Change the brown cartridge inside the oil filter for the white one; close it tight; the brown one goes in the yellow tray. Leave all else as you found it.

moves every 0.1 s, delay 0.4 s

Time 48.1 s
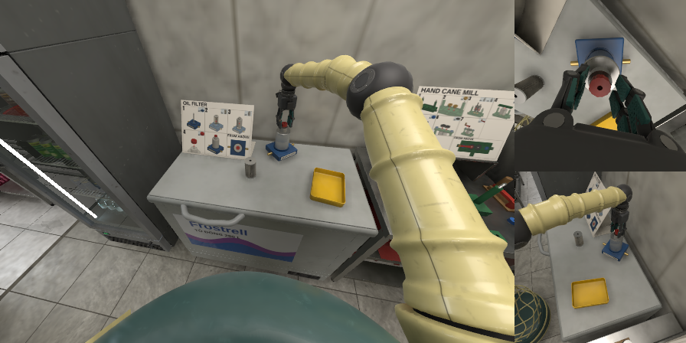C545 R533616459499600500599501514047e563535345

R500500499501552500500
R501500500501553499500
R500499500500554499500
R498499500500554500500e490498499
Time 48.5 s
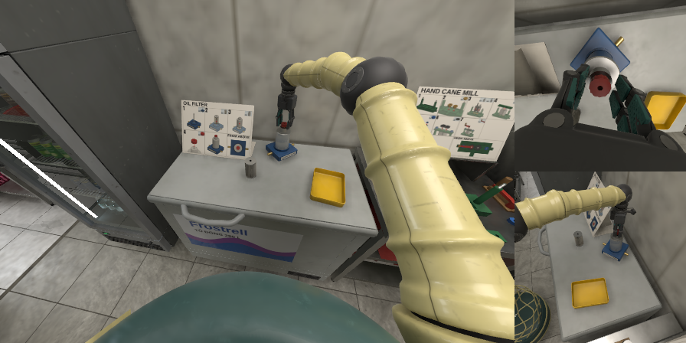C545 R533616460499600500579500439047e558533344

R500499500500554500500
R501500499500555500500
R500500499501555499500
R499499500501549499500
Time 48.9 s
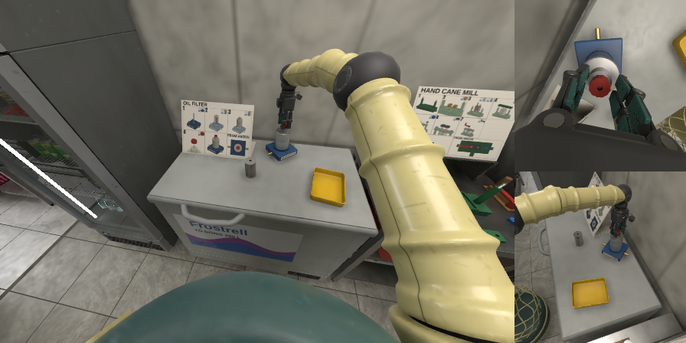C545 R533615460500600500510500400047e554531344

R499499500500539500500
R501500500500526500500
R501500500500511500500
hold
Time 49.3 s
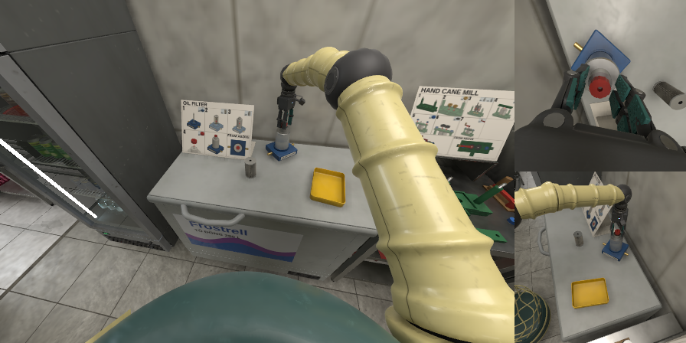C545 R533615459500600501433501426047e549530343

R499499500500500500500
hold
hold
R500500500500487500473
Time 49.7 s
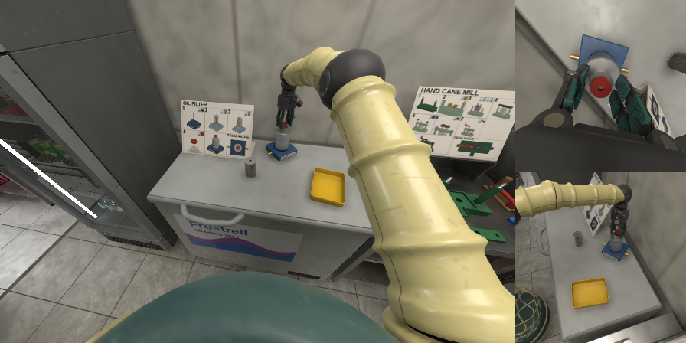C545 R534615459500600500413500450047e545530343

R500500499500473500500e509499500
R500500499500461500500
R500500500500452500500
R500500499499447500500
R500500499499446501500
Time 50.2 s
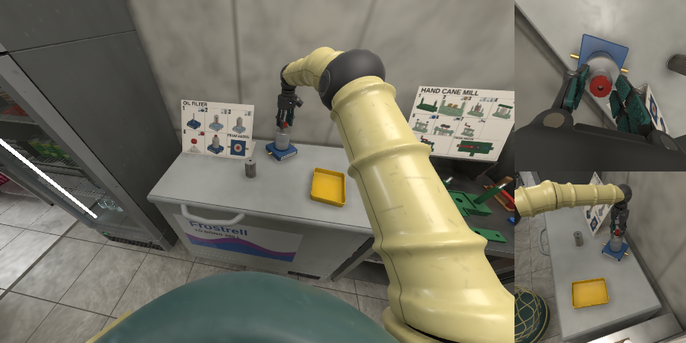C545 R533615460500600500417500444044e546530343

R500500499499447501500e516504502
R500500499499447501500
R500500499499447501500
R500500499499447500500
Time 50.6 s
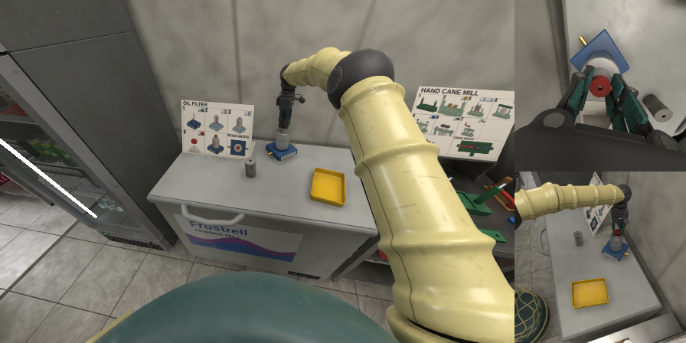C545 R533615460500600501472501404031e550530343

R500500499499447500500
R500500499498447500500
R500500499498447500500e510511503
R500500499499447500500
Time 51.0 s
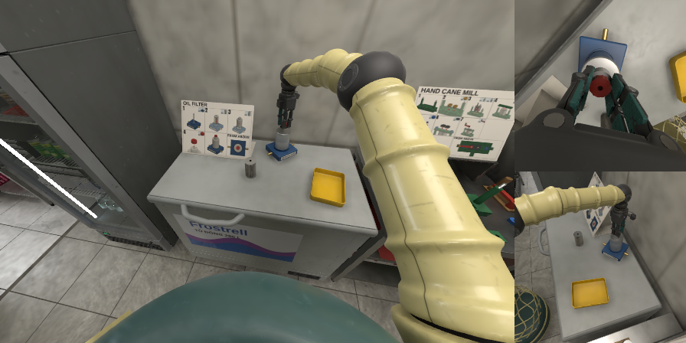C545 R533615460500600501551501414031e556531344

R500500499499447500500
R500500499499447500500
R500500499499446500500e509509502
R501500499499446500500
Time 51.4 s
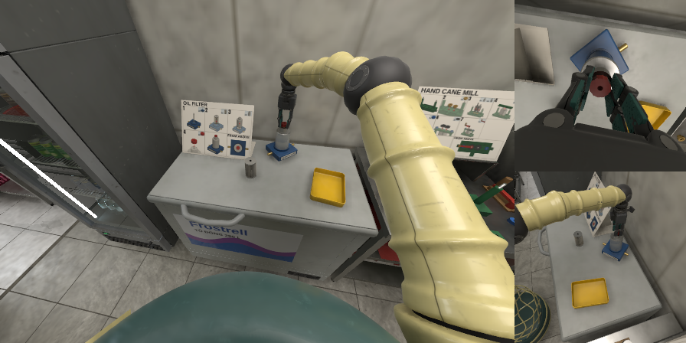C545 R533615460499600501597501478031e561533344

R501500499499447500500
R501500499499447500500
R501500499499447500500
R501500499499447500500e507509503
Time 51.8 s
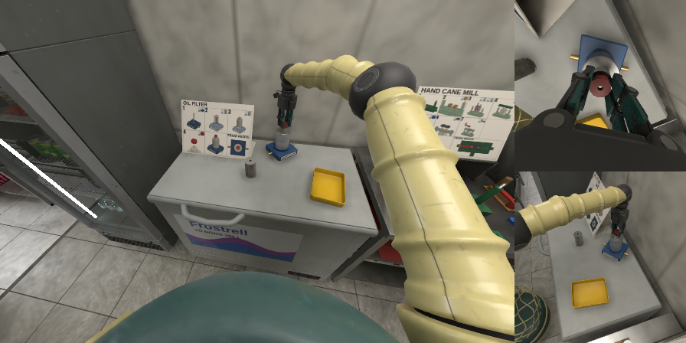C545 R533615460499600500583500556031e565536345

R501500499499446499500
R501500499499447499500
R501500499499448499500
R501500499499449499500
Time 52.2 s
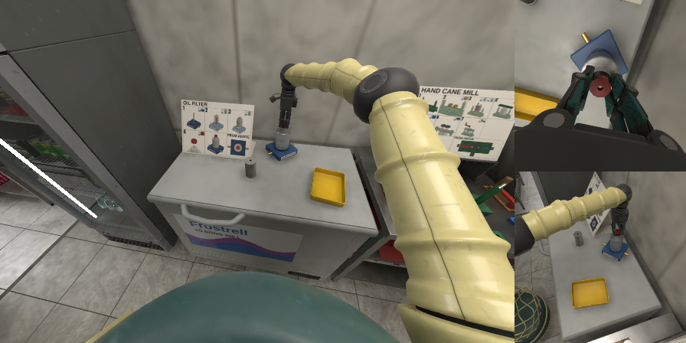C545 R533615460500600500517500599031e568538345

R501500499499449499500e505509502
R501500499499450499500
R501500499499457499500
R501500499499466499500
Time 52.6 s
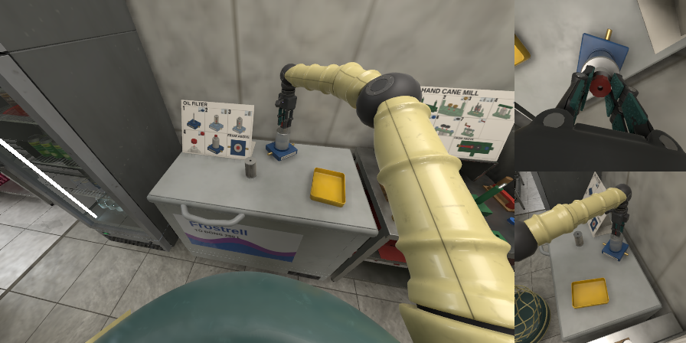C545 R534615460500600501440499580030e571540346

R501500499499480499500
R501500499499493499500
hold
R501500499499500499500
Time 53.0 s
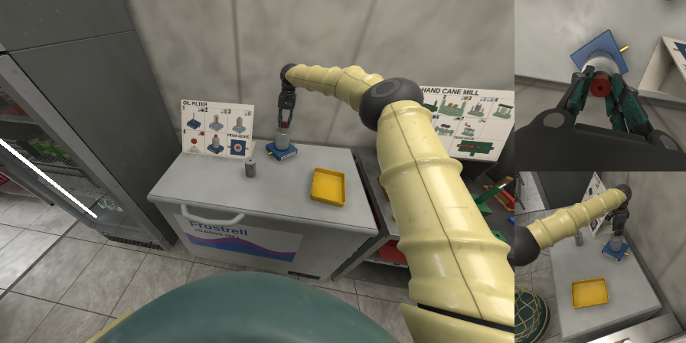C545 R534615459500600501402499520031e574543346

hold
R500500500500500500500
hold
hold
hold
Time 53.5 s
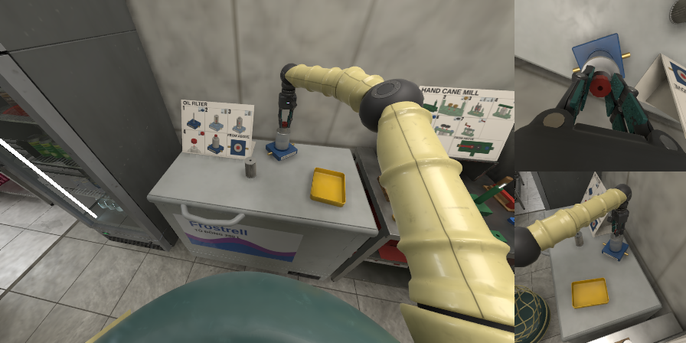C545 R534615459500600501400500501031e574543346

R500500500500503500516
R501500499499514499500
R501499499499527499500
R499499500500539499500
R499499500501548499500
R500500500501552500500
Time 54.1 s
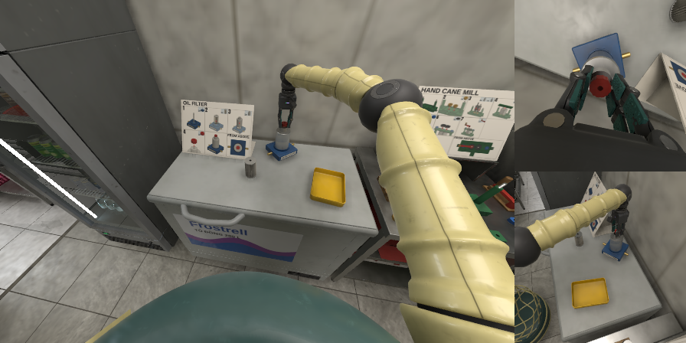C545 R534615460500600501400500505044e574543346

R500500499500552500500
R500499500500552500500
R499499500501552499500
R499499500500552499500
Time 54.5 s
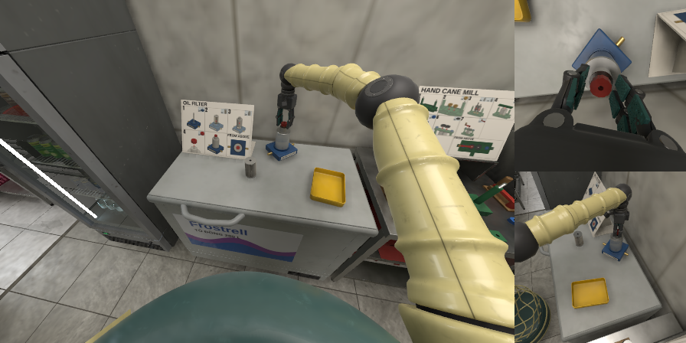C545 R534615459501600500423501563047e571541346

R500500499500552500500
R500500500501552500500e496495500
R500500500500552499500
R500499500500552500500
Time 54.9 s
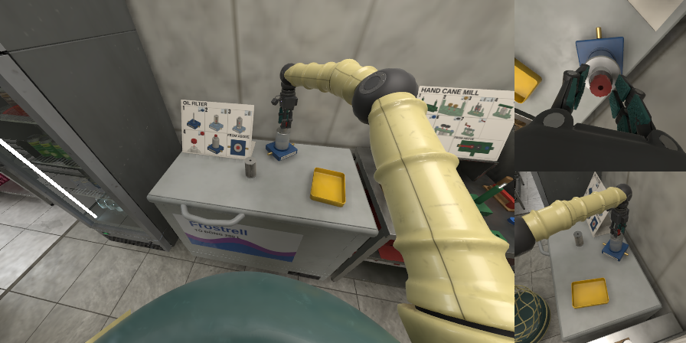C545 R534615459501600500491500600047e568538346

R499499500501552500500
R500500499500552499500
R500500499500551499500e492496499
R500499500500552500500
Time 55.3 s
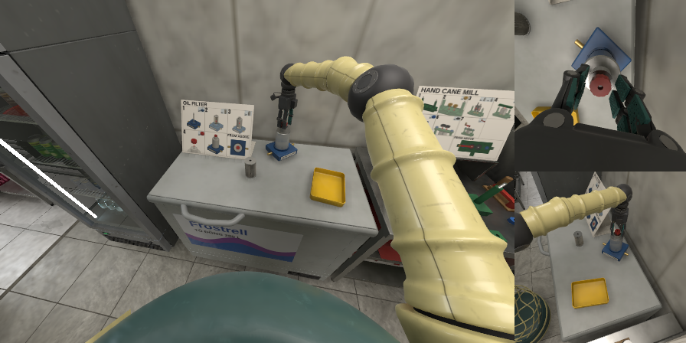C545 R533615460500600499566501575047e564536345

R500499500500552500500
R500499500500552499500
R499500500501552499500
R499500500501553500500
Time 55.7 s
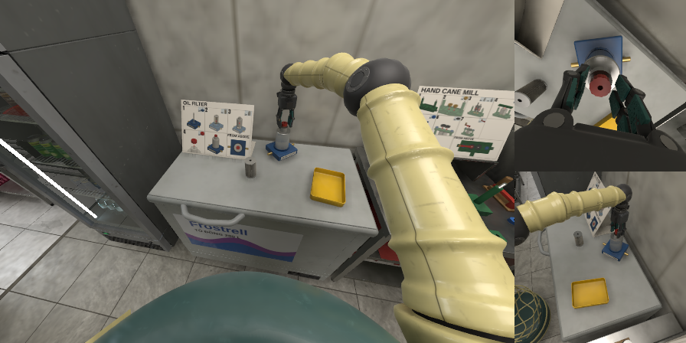C545 R534615459500600500600500506047e561534344

R500499500500554500500e492498499
R501499499500555499500
R500500500500555499500
R499500500500554500500
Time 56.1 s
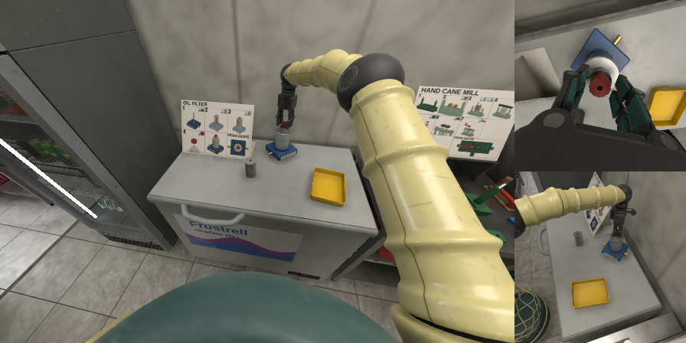C545 R534615460500600500574501432047e556531344

R499500500501554500500
R501499500501554499500
R500499499500553499500
R499499500500545500500e492501500
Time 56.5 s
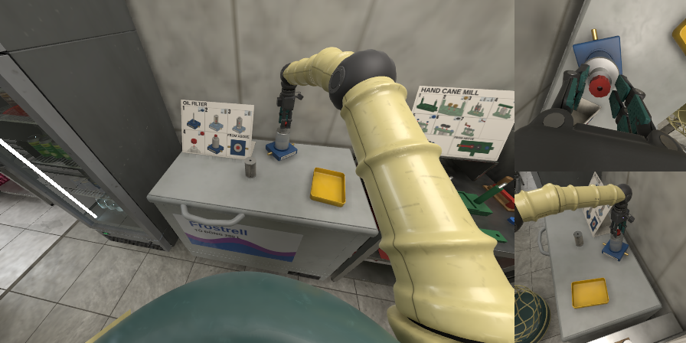C545 R533615460500600500499500400047e551530343

R499500500500534500500
R501500500500519500500
hold
hold
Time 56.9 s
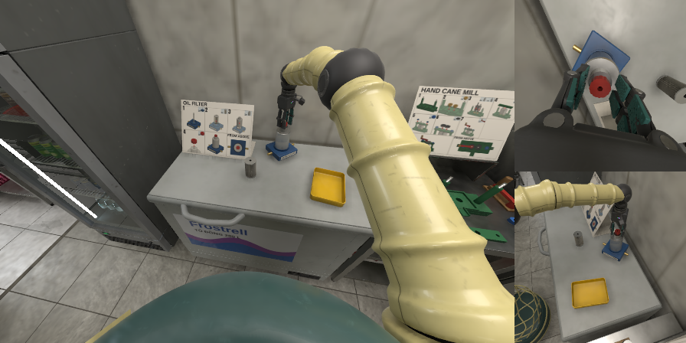C545 R533615459500600500427500431047e545529343

hold
R500500500500487500474
R500500500500473500500
R500499499500461500500
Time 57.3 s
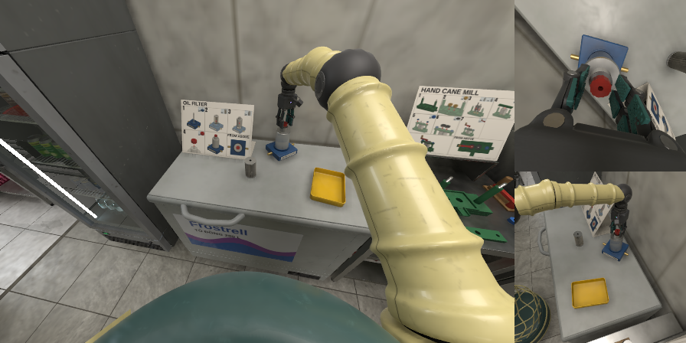C545 R533615460500600500413500451047e543530343

R500499499500452500500
R500499499500447500500
R500499499500446501500e516501502
R500499499499447501500
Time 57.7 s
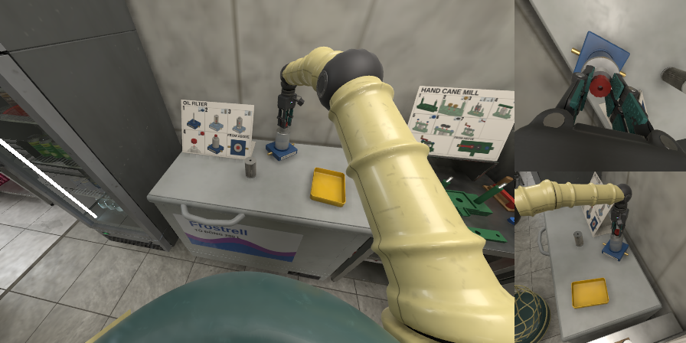C545 R533615460500600500430500429031e545530343

R500499499499447501500
R500500499499447501500
R500500499499447501500
R500500499499446501500e515507503
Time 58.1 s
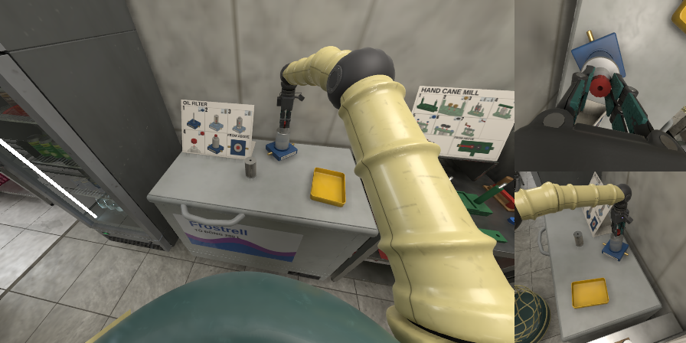C545 R533615459500600501512501401030e551529343

R500500499499446500500
R500500499499447500500
R500500499498447500500
R500500499498447500500
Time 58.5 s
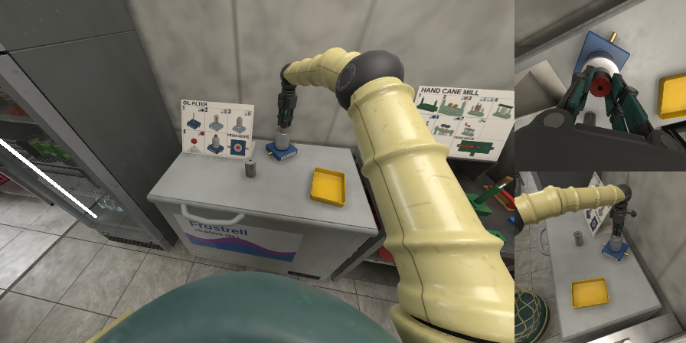C545 R533615460500600501574501433030e555530343

R500500499499447500500
R501500499499446500500e511508502
R501500499499447500500
R501500499499447500500
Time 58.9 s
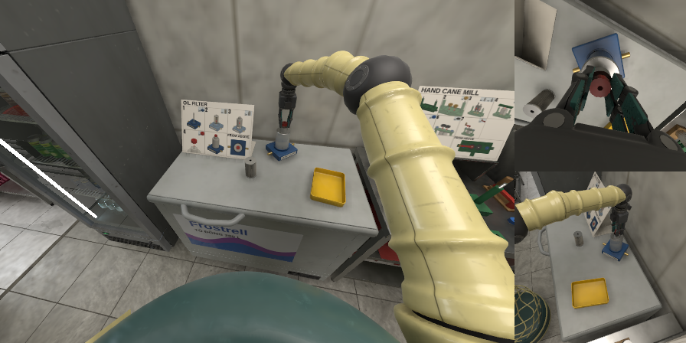C545 R533615460499600500600501508030e560532344

R501500499499447500500
R501500499499447500500
R501500499499447500500e508508502
R501500499499447500500
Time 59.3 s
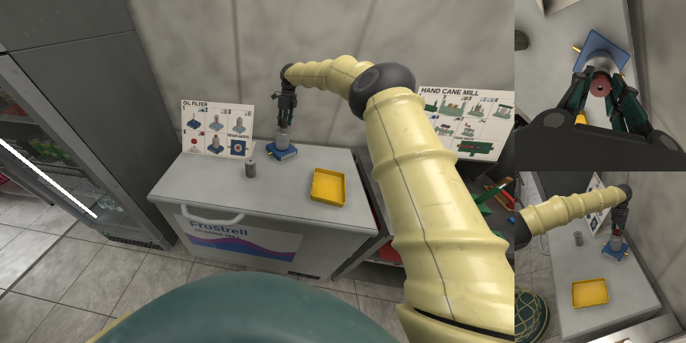C545 R533615460500600500554500584030e565536345

R501500499499447500500
R501500499499447500500
R501500499499447500500
R501500499499448500500e506509502
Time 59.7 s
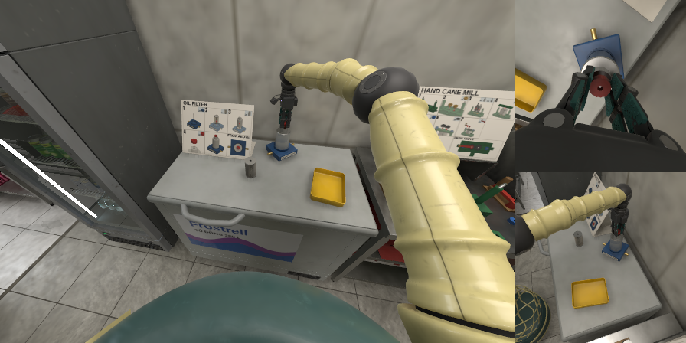C545 R533615460500600500486500599030e568538345

R501500499499450499500
R501500499499457499500
R501500499499467499500
R501500499499481499500
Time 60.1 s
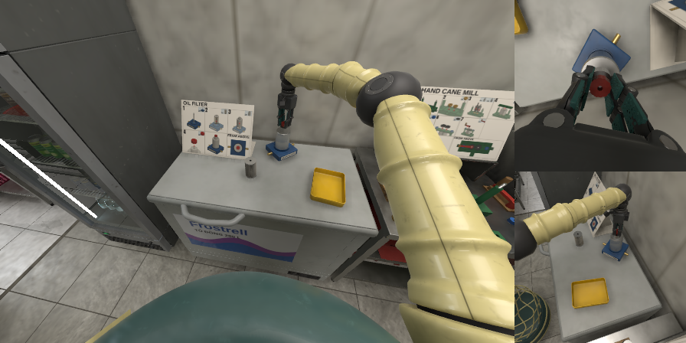C545 R533615460500600501418499558030e570540346

hold
hold
R500500500500500500500
hold
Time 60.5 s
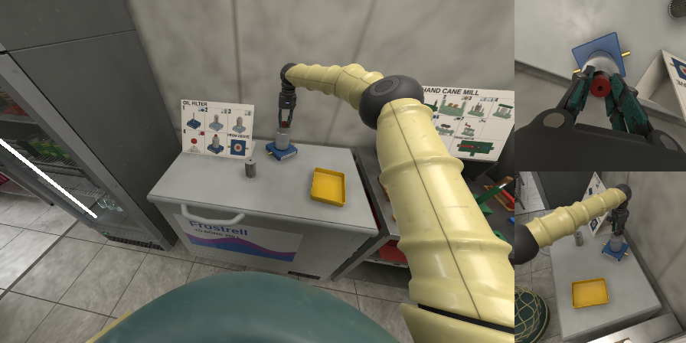C545 R534614459500600501400500504030e573541346

hold
hold
R500500500500500500500
hold
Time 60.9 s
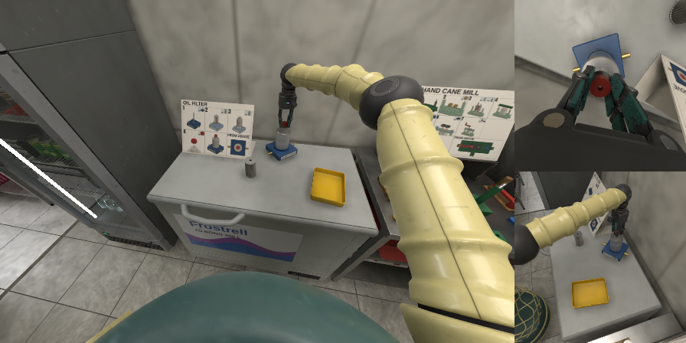C545 R534614460500600501400500500030e573542346

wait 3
R500500500499515499517
R501500499499530499500
R501500499500541499500
R500498500500548499500
R499499500500551500500e493497500
R499500500500552500500
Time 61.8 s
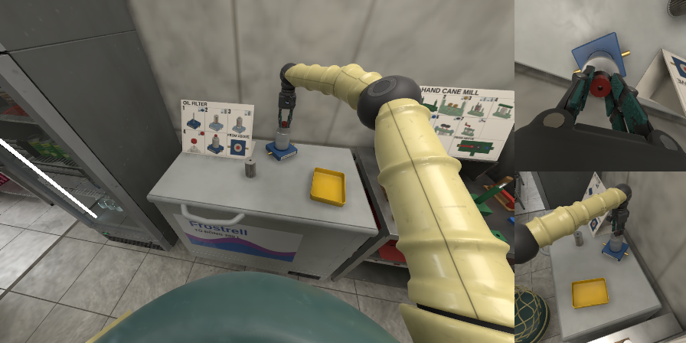C545 R533615460500600500401500515033e572542346

R500500500500552499500
R500499500500552499500
R499499499501552499500e495494499
R499500499501552499500
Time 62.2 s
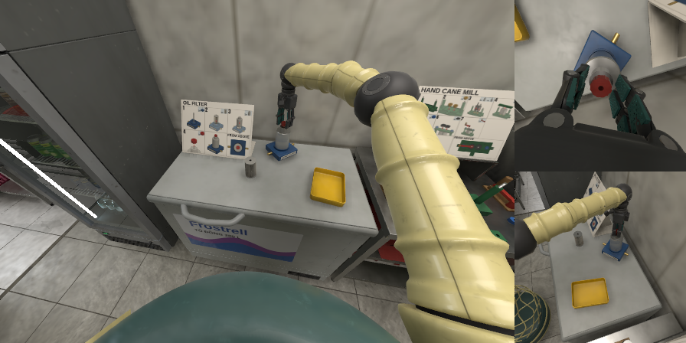C545 R534614459500600500436500577047e569540346

R500499500500552500500
R500499500500552500500
R500500500500552500500
R500500499500552499500e494496499
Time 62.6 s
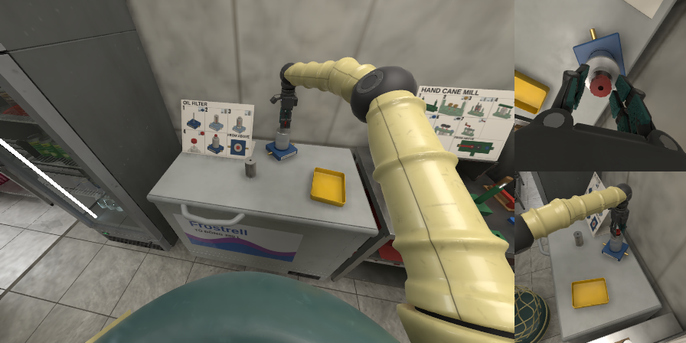C545 R534614459500600500511500599047e566537345

R500499500500552499500
R500499500501552500500
R500499500501552500500
R500499500500552499500
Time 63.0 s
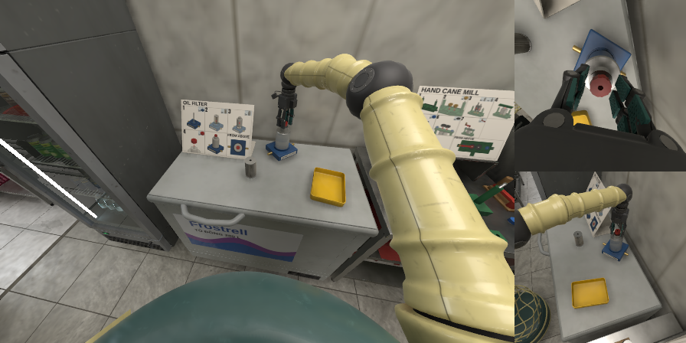C545 R534614459499600499579501561047e563535345

R499500500500552499500
R499500500500552500500
R500499500500553500500e492497498
R500499500501555499500
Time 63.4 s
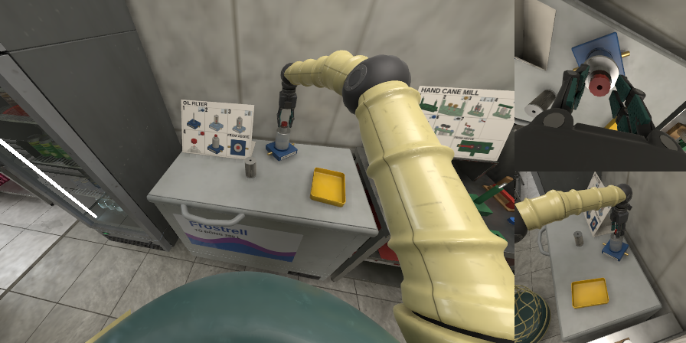C545 R534614460499600500599501486047e559532344

R500500500501555499500
R499500499500554500500
R500500499500554500500
R501499500500554500500
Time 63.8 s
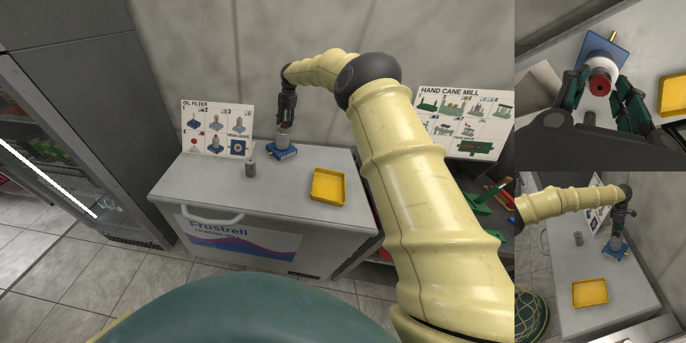C545 R533614460499600500558500418047e554531344

R500499500500554499500e489500499
R500499500500553499500
R499500500501545499500
R499500500501533500500
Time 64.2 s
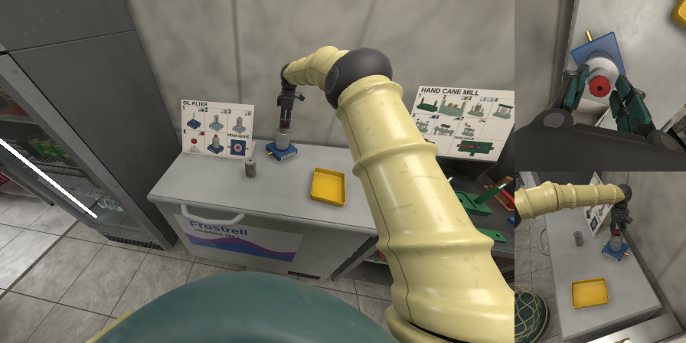C545 R534615459500600500478500402047e548529343

R500499500500518500500
R501500500500506500500
hold
hold
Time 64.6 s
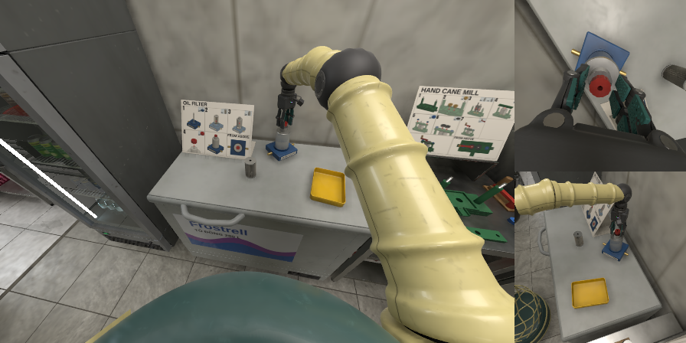C545 R533615460500600501416500446047e543529342

R499499499
hold
R500500500500493500473
R500500500500481500500
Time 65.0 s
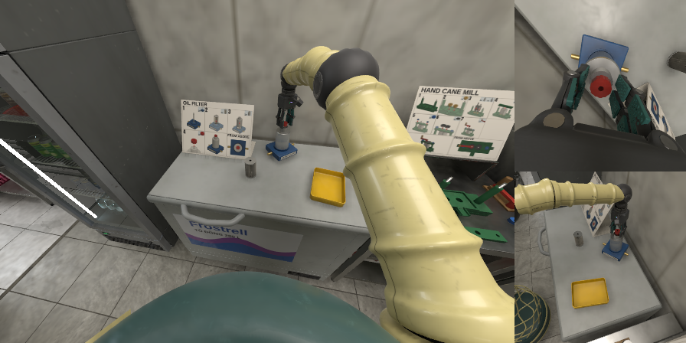C545 R533615460500600501413500451047e542529342

R500500500500468500500
R500500500500456500500
R500500500499449500500
R500500500499447500500e516503501
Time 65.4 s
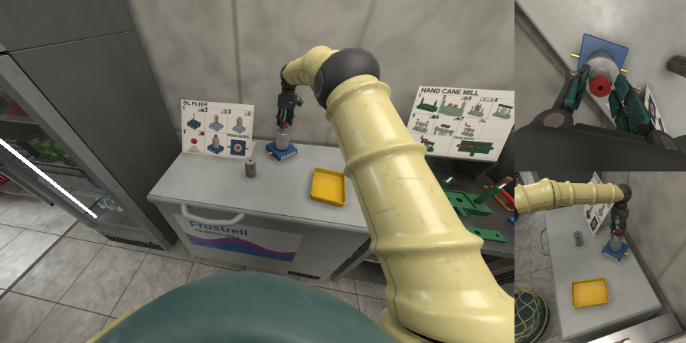C545 R533615460500600501418500443035e543529342

R500500499500447501500
R500500499499447501500
R500500499499447500500
R500500499499447501500
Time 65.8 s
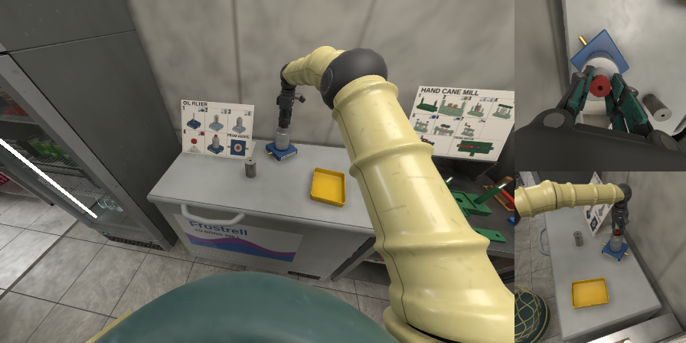C545 R533615460500600501472501404030e546529343

R500500499499446501500
R500500499499446500500
R500500499499447500500
R500500499498447500500
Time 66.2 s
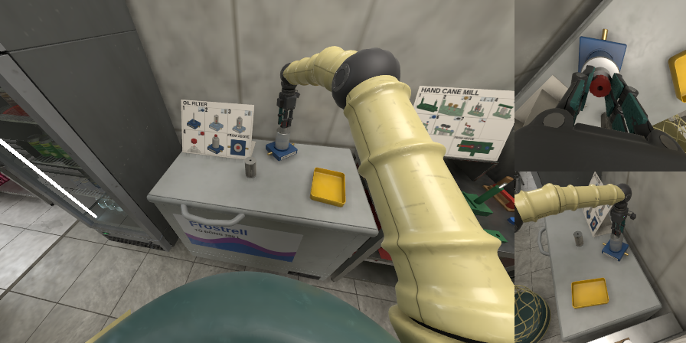C545 R533614460500600501550501413030e552529343

R500500499498447500500e512511503
R500500499499447500500
R501500499499446500500
R501500499499447500500
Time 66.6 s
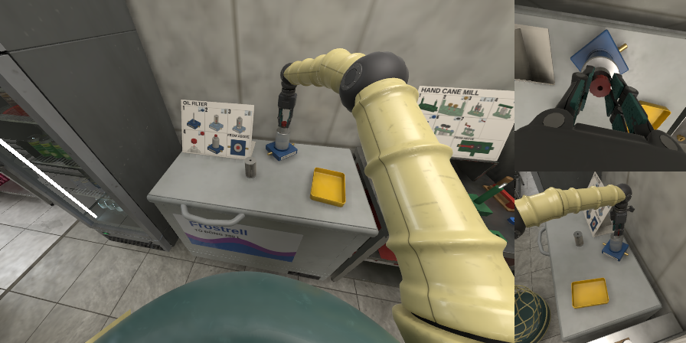C545 R533614460499600501597501478030e557531344

R500500499499447500500
R501500499499447500500
R501500499499446500500
R501500499499447500500e509509502
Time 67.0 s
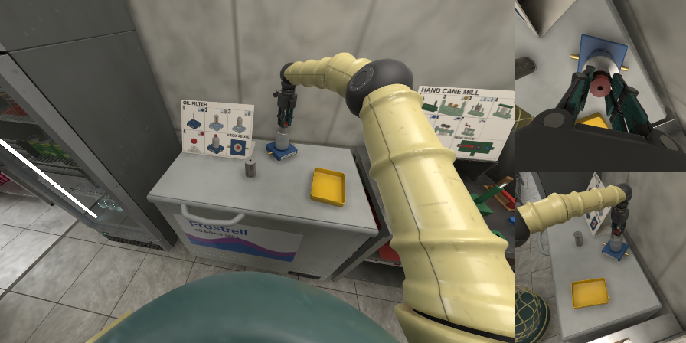C545 R533614460500600500583500556030e562534345

R501500499499447500500
R501500499499447500500
R501500499499447500500
R501500499499447499500
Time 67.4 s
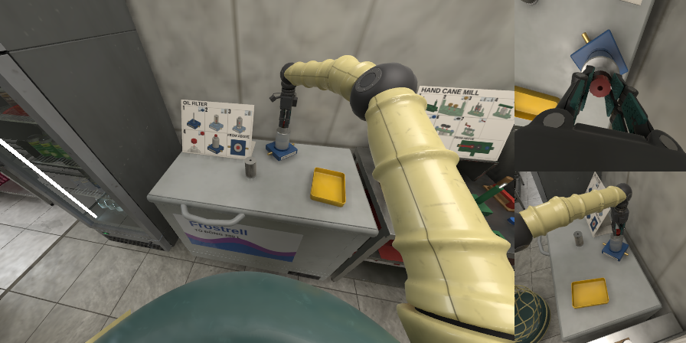C545 R534614460500600500506500600030e567537345

R501500499499447499500
R501500499499448499500e505509503
R501500499499453499500
R501500500499462499500
